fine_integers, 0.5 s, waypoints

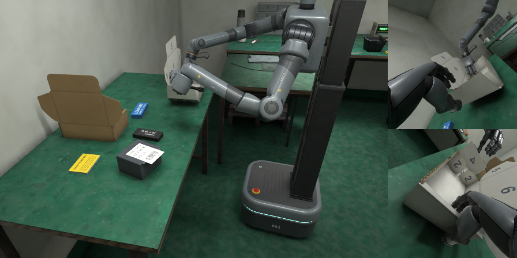R 644 -93 23, 24 -3 -97, -4 100 -4, 59, tips 16 7 123, 27 82 124, 6 83 125, -15 78 121. L 567 243 144, 36 -49 -79, -29 75 -60, 44, tips 17 -16 123, 27 -80 125, 6 -74 125, -15 -73 121. Base. Camera 123 1356 662, 27 -80 -54, -95 -30 -2
64389,-9310,2308,-606,28969,-579,5934,1607,694,12312,2679,8221,12427,560,8335,12457,-1533,7764,12095,56707,24343,14403,-5806,26821,-8545,4405,1696,-1617,12349,2651,-7953,12488,560,-7391,12464,-1494,-7336,12105,0,0,0

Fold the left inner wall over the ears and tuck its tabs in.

64345,-9364,1295,-599,28954,-750,5787,1637,815,12330,2671,8244,12453,560,8316,12462,-1492,7806,12089,56763,25842,13433,-6066,26537,-8613,2470,1696,-2340,12351,2547,-6645,12489,560,-6564,12467,-1460,-6555,12109,2,0,5
